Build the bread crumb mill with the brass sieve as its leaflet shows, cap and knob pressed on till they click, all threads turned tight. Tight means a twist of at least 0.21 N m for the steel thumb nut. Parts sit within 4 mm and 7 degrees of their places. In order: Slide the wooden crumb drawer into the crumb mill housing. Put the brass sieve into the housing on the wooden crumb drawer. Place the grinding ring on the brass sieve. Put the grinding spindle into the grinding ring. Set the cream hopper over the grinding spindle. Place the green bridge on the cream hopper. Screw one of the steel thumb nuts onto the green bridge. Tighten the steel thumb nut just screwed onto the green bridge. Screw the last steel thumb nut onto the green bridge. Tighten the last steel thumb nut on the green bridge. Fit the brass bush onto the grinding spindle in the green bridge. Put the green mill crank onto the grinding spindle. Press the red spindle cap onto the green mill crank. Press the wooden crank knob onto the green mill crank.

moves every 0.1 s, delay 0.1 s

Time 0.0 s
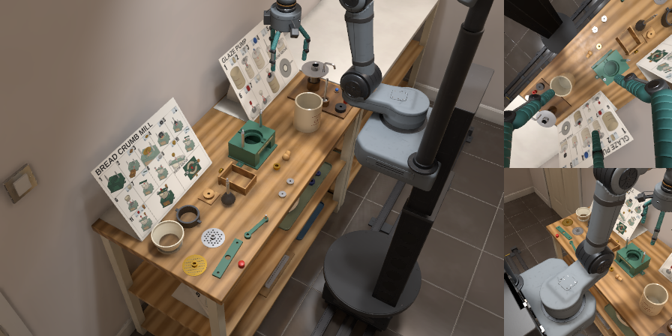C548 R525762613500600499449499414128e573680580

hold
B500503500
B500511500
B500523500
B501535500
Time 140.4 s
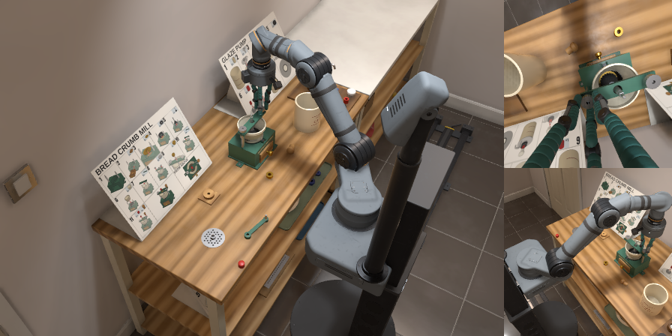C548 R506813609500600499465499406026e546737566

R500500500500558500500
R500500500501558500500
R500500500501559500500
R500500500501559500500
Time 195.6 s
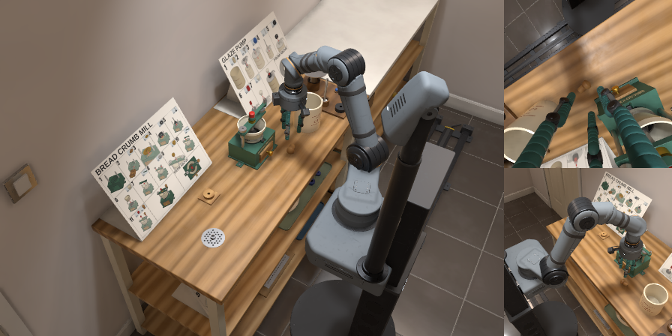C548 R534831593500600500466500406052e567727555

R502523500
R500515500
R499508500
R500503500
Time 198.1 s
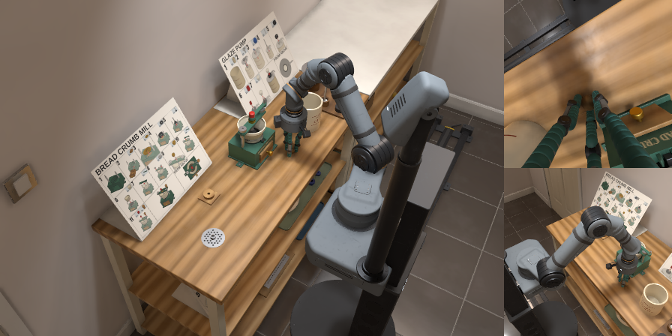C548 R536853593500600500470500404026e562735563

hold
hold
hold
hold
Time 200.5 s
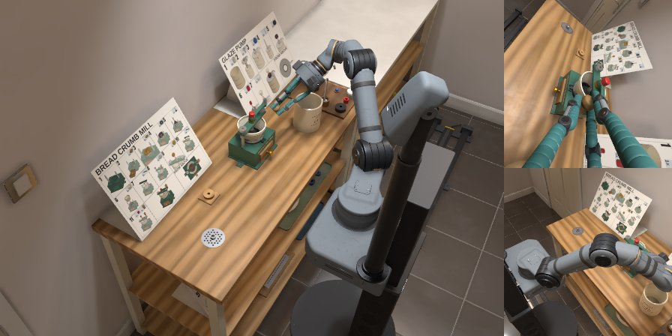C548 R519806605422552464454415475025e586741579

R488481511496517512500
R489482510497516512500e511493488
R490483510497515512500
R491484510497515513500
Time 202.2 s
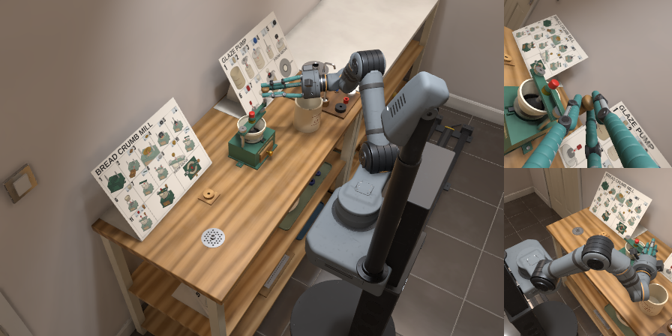C548 R510796615401514501486401501025e590741577

R499512505499500501500
R499513502
R500511500
R500508500
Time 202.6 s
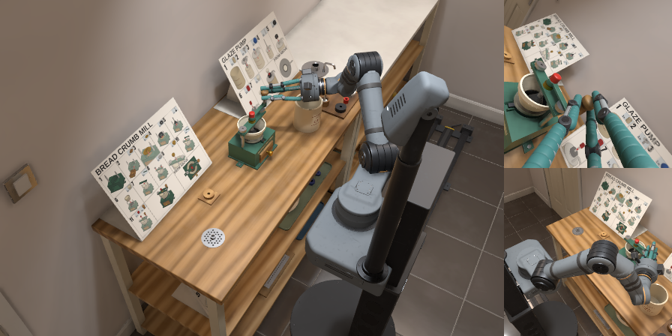C548 R509801617401513500487401502025e589745580

R500505500
hold
hold
hold
R500502500
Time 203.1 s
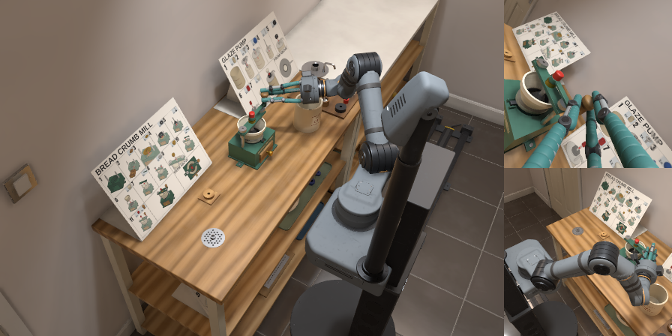C548 R509803617401513501487401502025e589745581

R501505499
R501507499
R501507499
R501507500
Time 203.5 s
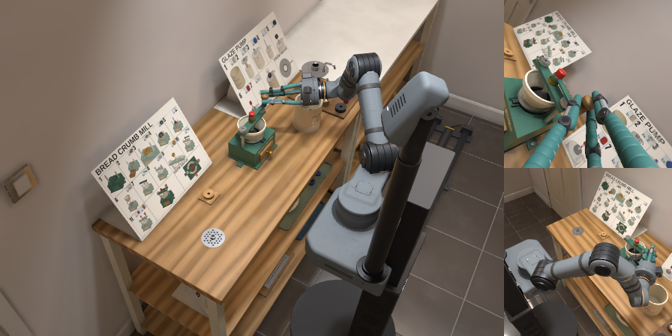C548 R510805616401513501487401502025e589747582

R501507500
R501509500
R500510500
R500510500
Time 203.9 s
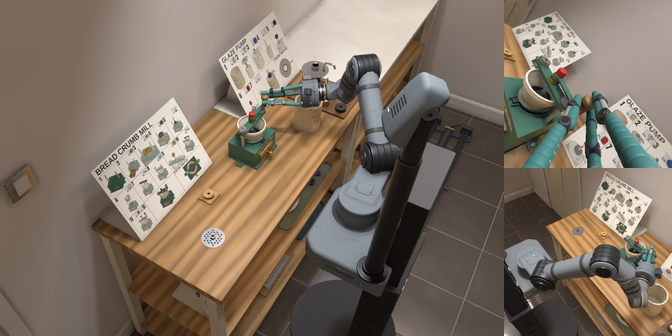C548 R510806616401511501489401503025e589748583

hold
hold
R500507500
R500503500
R500499500
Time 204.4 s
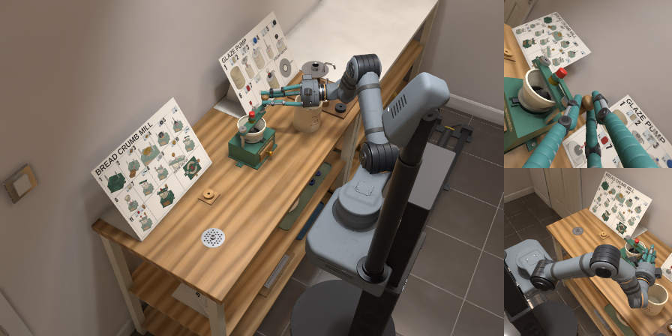C548 R510806616401512501488401503025e589748583

R500495500
R501493500
R501493500
hold
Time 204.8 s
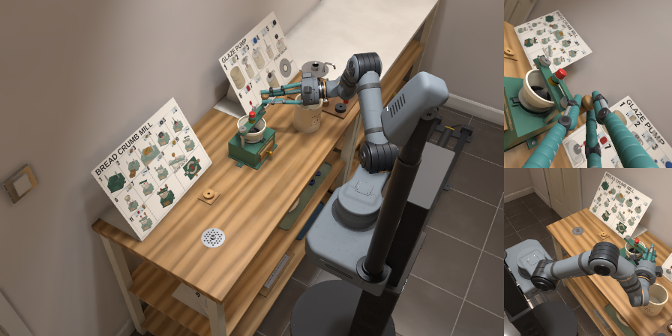C548 R510804616401514501486401501025e589745581

hold
hold
R501500501
R501502501
R501504501
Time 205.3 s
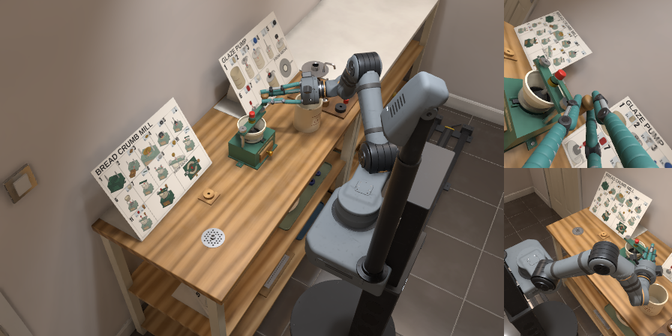C548 R510804616401514500486401502025e589746581

R501504501499500501517
R501503500500500500500
hold
hold
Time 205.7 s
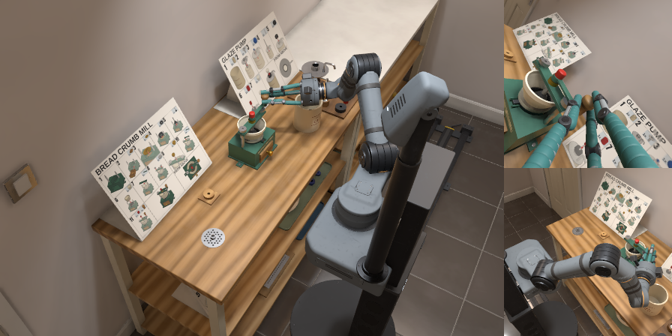C548 R510805616401512500488401503025e589747582

hold
hold
hold
hold
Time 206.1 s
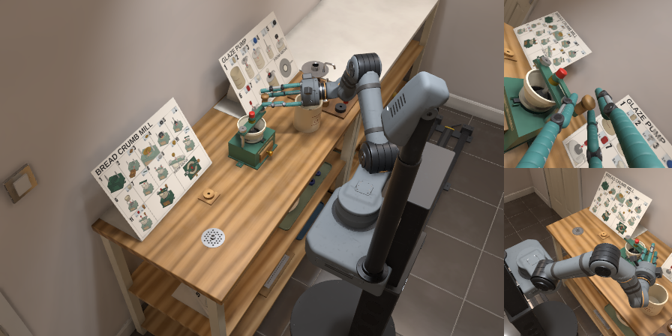C548 R510805616401513500487401503043e589747582

hold
R504500500
R510499500
R519497500
R526495500
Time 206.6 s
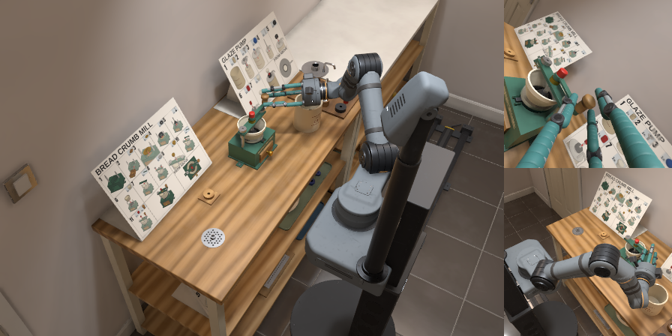C548 R513805616401513500487401503043e592746581

R531491500
R533487499500500500540
R530485499500500500540
R525485499500499500540
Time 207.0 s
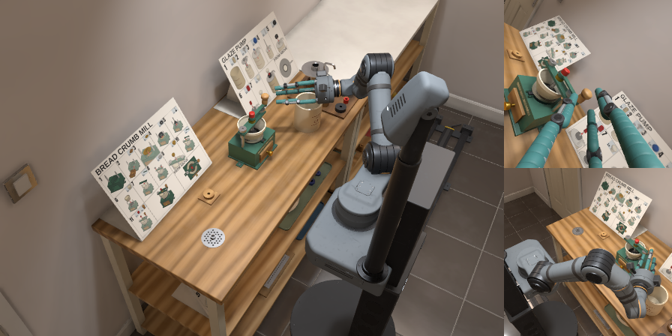C548 R528799616401513501487401503049e602743578

R519488500500499500540
R514491500500500501540
R510494500500500501540
R506496500500500500540
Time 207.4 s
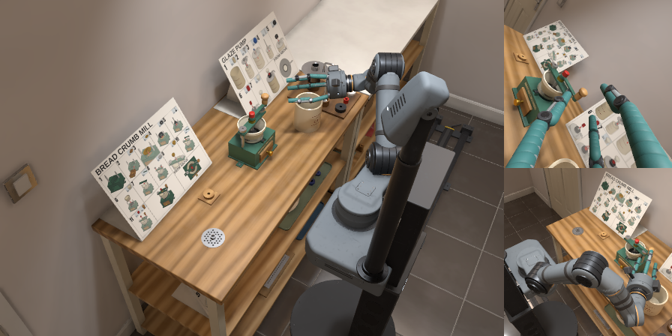C548 R535795616401513501487401503079e607741575

R502498500500500500537
hold
hold
hold
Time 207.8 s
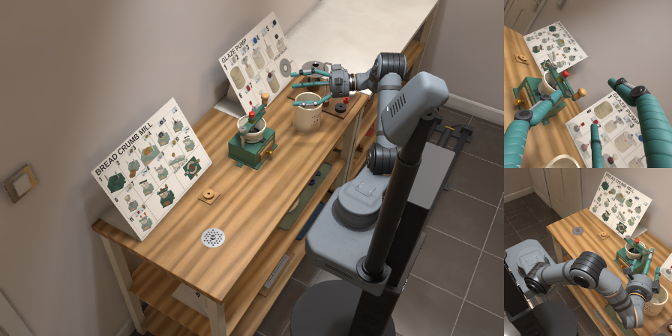C548 R536794616401513501487401502114e607741575

hold
hold
hold
hold
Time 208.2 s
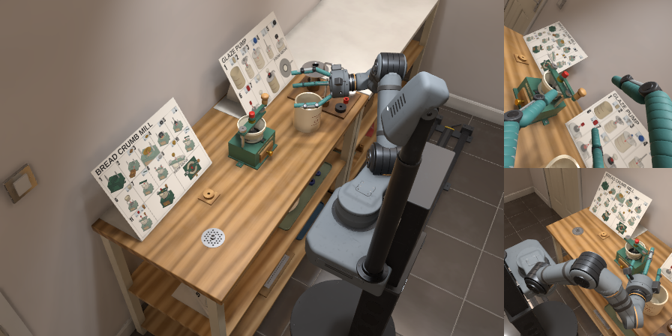C548 R536794616401513501487401502120e607741575

hold
hold
hold
hold
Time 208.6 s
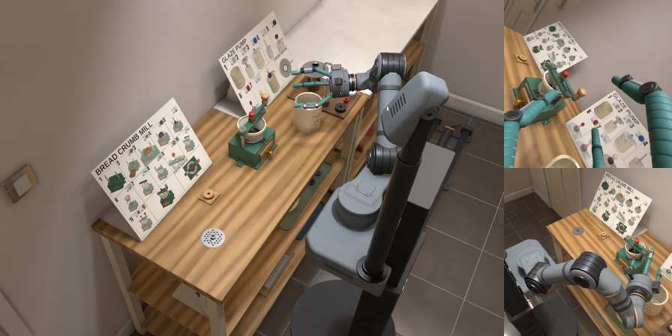C548 R536794616401513501487401502120e607741575

hold
hold
hold
hold
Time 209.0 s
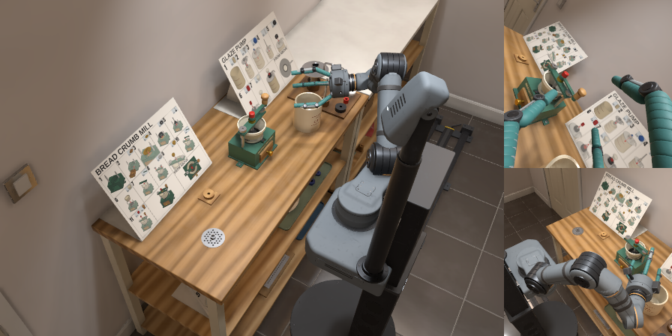C548 R536794616401513501487401502120e607741575

done
